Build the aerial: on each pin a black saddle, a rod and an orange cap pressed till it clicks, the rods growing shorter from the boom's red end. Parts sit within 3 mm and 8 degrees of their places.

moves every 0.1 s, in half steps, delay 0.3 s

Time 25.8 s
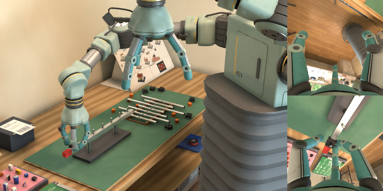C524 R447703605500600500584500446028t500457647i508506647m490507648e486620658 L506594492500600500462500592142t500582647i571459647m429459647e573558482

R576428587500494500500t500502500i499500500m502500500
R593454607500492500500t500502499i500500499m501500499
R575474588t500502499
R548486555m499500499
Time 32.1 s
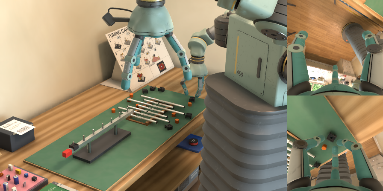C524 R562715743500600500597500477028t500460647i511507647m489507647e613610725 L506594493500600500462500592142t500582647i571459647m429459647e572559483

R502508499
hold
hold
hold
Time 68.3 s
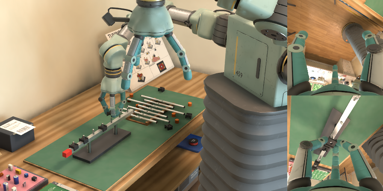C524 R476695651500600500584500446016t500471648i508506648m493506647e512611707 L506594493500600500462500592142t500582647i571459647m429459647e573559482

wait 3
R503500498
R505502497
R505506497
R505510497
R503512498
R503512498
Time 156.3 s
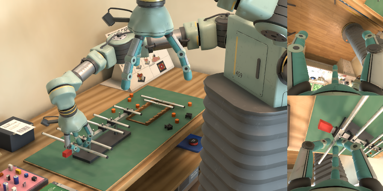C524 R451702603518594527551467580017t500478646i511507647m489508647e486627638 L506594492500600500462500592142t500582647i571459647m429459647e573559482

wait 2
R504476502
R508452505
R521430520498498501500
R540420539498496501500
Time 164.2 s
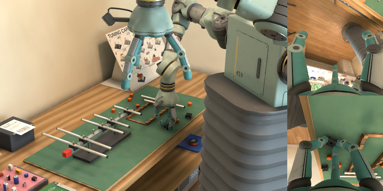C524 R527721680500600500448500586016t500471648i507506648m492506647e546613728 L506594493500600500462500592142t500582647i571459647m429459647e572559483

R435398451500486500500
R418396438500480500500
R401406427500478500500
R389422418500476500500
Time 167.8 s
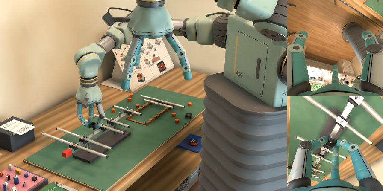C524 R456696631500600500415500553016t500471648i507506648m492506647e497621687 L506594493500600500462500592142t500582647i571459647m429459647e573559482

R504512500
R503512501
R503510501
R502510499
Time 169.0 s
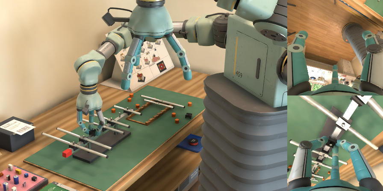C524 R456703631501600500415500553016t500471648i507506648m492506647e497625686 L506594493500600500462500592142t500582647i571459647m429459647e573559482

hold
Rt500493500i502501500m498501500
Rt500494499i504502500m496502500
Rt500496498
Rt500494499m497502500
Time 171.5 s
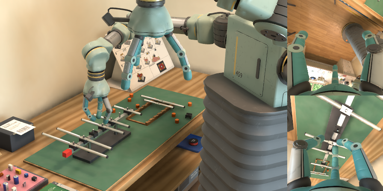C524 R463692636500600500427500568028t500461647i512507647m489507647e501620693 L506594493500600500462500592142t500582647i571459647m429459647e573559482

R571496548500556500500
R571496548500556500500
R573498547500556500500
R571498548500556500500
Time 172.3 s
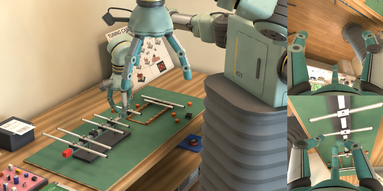C524 R484692651499600500477500597028t500461647i512507647m489507647e517619711 L506594493500600500462500592142t500582647i571459647m429459647e572559482

R570504546500556500500
R571504548500556500500
R571506548500556500500
R571506548500554500500
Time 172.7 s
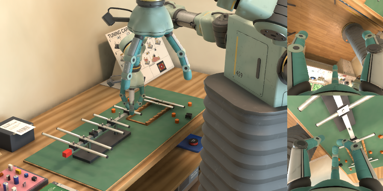C524 R494692658500600500506500600028t500461647i512507647m489507647e526618718 L506594493500600500462500592142t500582647i571459647m429459647e572559483

R573508547500554500500
R570508546500556500500
R572510545500556500500
R570512546500556500500
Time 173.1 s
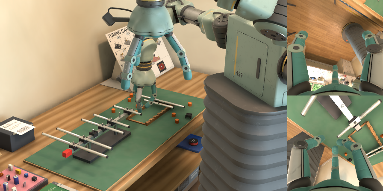C524 R504693666500600500534500594028t500461647i512507647m489507647e536615724 L506594493500600500462500592142t500582647i571459647m429459647e572559483

R570512546500556500500
R569514547499556498500e570476518
R569514547499556498500e573480516
R567516548500556500500e574484513
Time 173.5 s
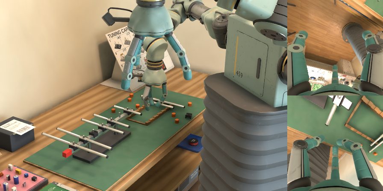C524 R515695673500600500559500580028t500461647i512507647m489507647e547610728 L506594493500600500462500592142t500582647i571459647m429459647e572559483

R566518551500556500500e575482511
R566518551500556500500e575482508
R565518549500556500500e577484507
R569518547500556500500e579490503
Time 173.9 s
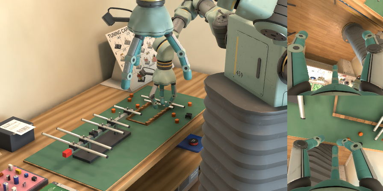C524 R524698680500600500580500560028t500461647i512507647m489507647e559607731 L506594493500600500462500592142t500582647i571459647m429459647e572559483

R569520544500556500500
R572520541500554500500
R573520540500554500500
R572522541502554499500
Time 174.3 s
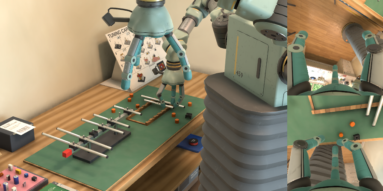C524 R534701688500600500594500534028t500461647i512507647m489507647e571604732 L506594493500600500462500592142t500582647i571459647m429459647e572559483

R569524540502556499500
R567528541500556500500e586516487
R564530540500556500500
R553534533500550500500
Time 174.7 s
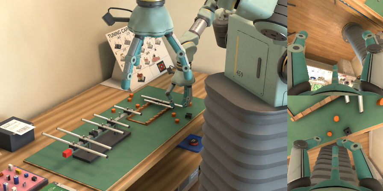C524 R544705694500600500600500506028t500461647i512507647m489507647e584603732 L506594493500600500462500592142t500582647i571459647m429459647e572559483

R538534524500542500500
R523530514500530500500
R511524507500520500500
R505514501500512500500
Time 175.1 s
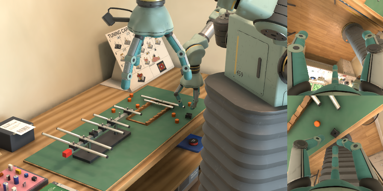C524 R553710700500600500598500478028t500461647i512507647m489507647e597605730 L506594493500600500462500592142t500582647i571459647m429459647e572559483

R502508499
R503502498500504500500
hold
hold
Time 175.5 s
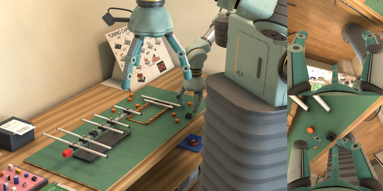C524 R555714701500600500595500467028t500461647i512507647m489507647e600609730 L506594493500600500462500592142t500582647i571459647m429459647e572559483

hold
hold
R503512501
R504526500
R504536500
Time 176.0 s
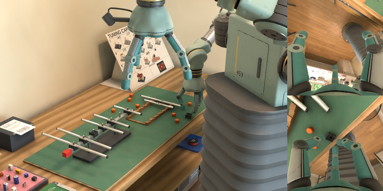C524 R555714701500600500594499466028t500461647i512507647m489507647e601609730 L506594493500600500462500592142t500582647i571459647m429459647e572559483

R504536500
R503528498
R503518501
R502508499
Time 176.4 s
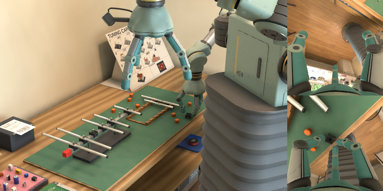C524 R555718701500600500594499466028t500461647i512507647m489507647e600612730 L506594493500600500462500592142t500582647i571459647m429459647e572559483

hold
hold
hold
Rt500508500i496498500m504497500
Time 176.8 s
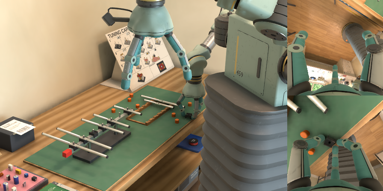C524 R555721701500600500594500466028t500461647i512507647m489507647e599615730 L506594493500600500462500592142t500582647i571459647m429459647e572559483

Rt500507501
Rt500507500m504497499
Rt500508500i497498499
Rt500509499m503498498
Rt500509499i497497499m503497498
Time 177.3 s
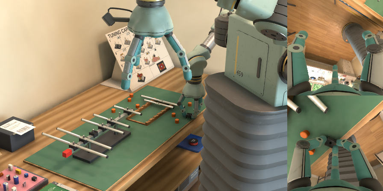C524 R555721701500600500594500466020t500467648i509505647m491505648e599615730 L506594493500600500462500592142t500582647i571459647m429459647e572559483

Rt500511497i496496498m504495497
Rt500513496i495494497m504493497
Ri495492496m504492497
Rt500513496i496491496m504491496
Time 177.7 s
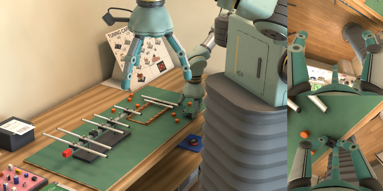C524 R555721701500600500594500466018t500470648i508506647m492506647e599615730 L506594493500600500462500592142t500582647i571459647m429459647e572559483

hold
hold
R501478497
R495454496
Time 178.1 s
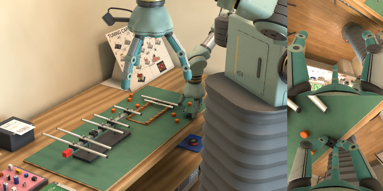C524 R555721701500600500594500466016t500471648i507506647m493506647e599615730 L506594493500600500462500592142t500582647i571459647m429459647e572559483

R477424486501502502500
R458402477501504502500
R433390466501508502500
R415386461500510500500e441468510
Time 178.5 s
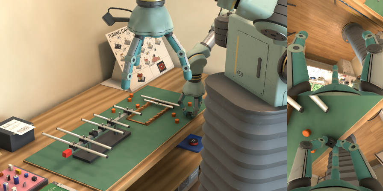C524 R555718701500600500594500466016t500470648i507505647m493505647e599613730 L506594493500600500462500592142t500582647i571459647m429459647e572559483

R398394452500510500500e414490513
R387408442500510500500e389508514
R377428430500510500500e357524512
R370448422500512500500e334534505
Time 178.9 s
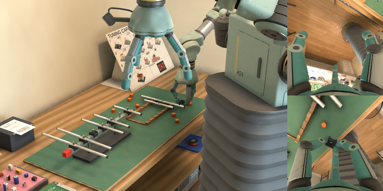C524 R545702697500600500593500463016t500470648i507505647m493505647e595606731 L506594493500600500462500592142t500582647i571459647m429459647e572559483

R366468418500512500500
R361482418500512500500
R359490419500512500500
R358494421500512500500
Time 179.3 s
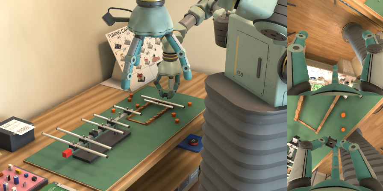C524 R526692687500600500590500457016t500470648i507505647m493505647e577608733 L506594493500600500462500592142t500582647i571459647m429459647e572559483

R358496421501512502500
R360498421499510503500
R377506430499510503500
R399514442
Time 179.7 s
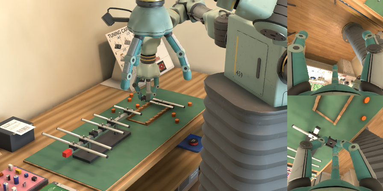C524 R505691675501600500588499452016t500470648i507505647m493505647e550613729 L506594493500600500462500592142t500582647i571459647m429459647e572559483

R435520462500506500500
R464524480501504502500
R488520491
R498514497
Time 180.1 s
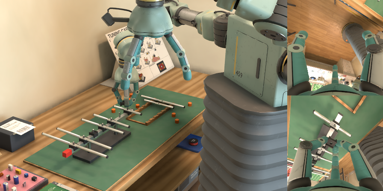C524 R486692665500600500585500448016t500470648i507505647m493505647e529615720 L506594493500600500462500592142t500582647i571459647m429459647e572559482

R502506499
hold
hold
hold
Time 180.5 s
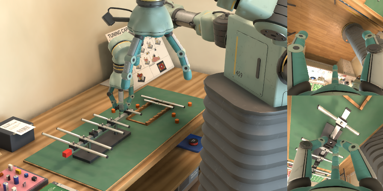C524 R483695663500600501584500446016t500470648i507505647m493505647e524617717 L506594493500600500462500592142t500582647i571459647m429459647e573559482

hold
hold
hold
hold
hold
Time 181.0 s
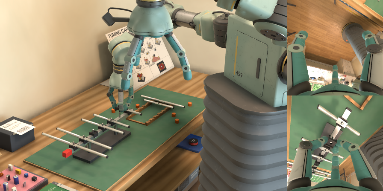C524 R483696663500600501584500446016t500470648i507505647m493505647e524617717 L506594493500600500462500592142t500582647i571459647m429459647e572559482

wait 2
R503498498
R507502496
R509506495
R507510496
R505512497
R503512498
R502512499
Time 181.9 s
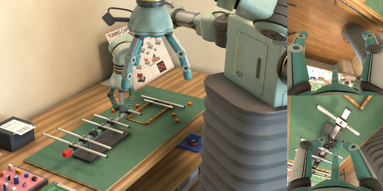C524 R483696663500600501584500446016t500470648i507505647m493505647e524617717 L506594493500600500462500592142t500582647i571459647m429459647e572559482

R502512499
R502512499e489498493
R503512498
R503512498
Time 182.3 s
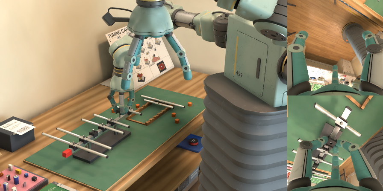C524 R483699663500600501584500446016t500470648i507505647m493505647e524618716 L506594493500600500462500592142t500582647i571459647m429459647e572559482

R503512498
R502512499
R503512501
R503512501
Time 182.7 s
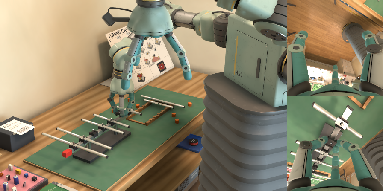C524 R483701663500600501584500446016t500470648i507505647m493505647e523618716 L506594493500600500462500592142t500582647i571459647m429459647e572559482

R503510498
R503508498
hold
hold
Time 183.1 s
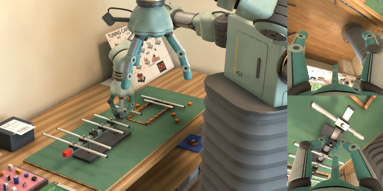C524 R483703663500600501584500447016t500470648i507505647m493505647e523618715 L506594493500600500462500592142t500582647i571459647m429459647e572559482

hold
Rt500494500i503502500m497502500
Rt500495499
Rt500496498i503502500m497502500
Rt500495498i504502500m496502500
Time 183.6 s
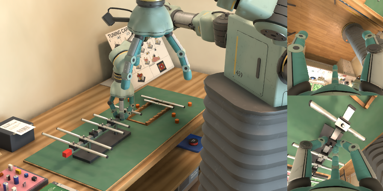C524 R483704663500600501584501446016t500470648i507505647m493505647e522618715 L506594493500600500462500592142t500582647i571459647m429459647e572559482

R502498499t500494500i502501500m498501500
Rt500496500i501500500m499500500
Rt500499500
Rt500501500
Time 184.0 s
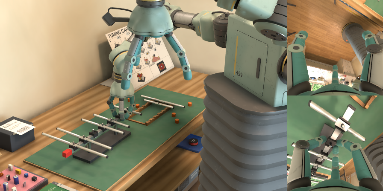C524 R483704663500600501584500446023t500466647i510507647m490507647e522619715 L506594493500600500462500592142t500582647i571459647m429459647e572559482

hold
Rt500501500
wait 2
R504482500
R504466500
R503442498
R503426498
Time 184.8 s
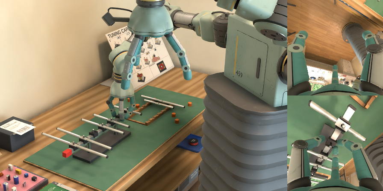C524 R483704663500600501584500446028t500462647i511507647m489507647e522619715 L506594493500600500462500592142t500582647i571459647m429459647e572559482

R504410500501494497500
R510406508502486496500
R525424529504472495500
R543450551506460494500
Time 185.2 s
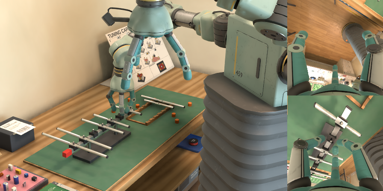C524 R483697663500600501584501447028t500462647i511507647m489507647e524617716 L506594493500600500462500592142t500582647i571459647m429459647e572559482

R555474572507452493500
R562488582507448493500
R564492585508446490500
R565496587508446490500
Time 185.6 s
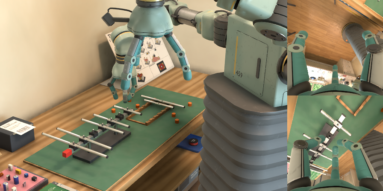C524 R487686667502600503591499459028t500462647i511507647m489507647e528614719 L506594493500600500462500592142t500582647i571459647m429459647e572559482

R565496587507446489500
R565498587507446489500e579496529
R564498585507446489500e578494528
R565502584507446489500e577494523
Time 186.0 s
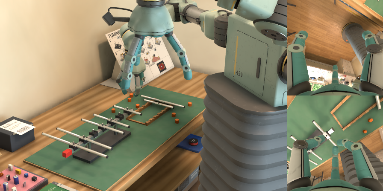C524 R496685680505600507599496485028t500462647i511507647m489507647e539614725 L506594493500600500462500592142t500582647i571459647m429459647e572559482

R565506584506448487500e575490520
R565510584506448487500e576486517
R564516585505448485500
R563524584503448486500
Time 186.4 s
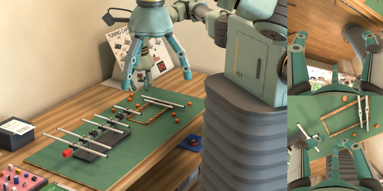C524 R505686693508599513599491512028t500462647i511507647m489507647e552613730 L506594493500600500462500592142t500582647i571459647m429459647e572559483

R561532580504446484500
R559542577502446485500
R553554571504448484500
R550564566502448485500e517494501
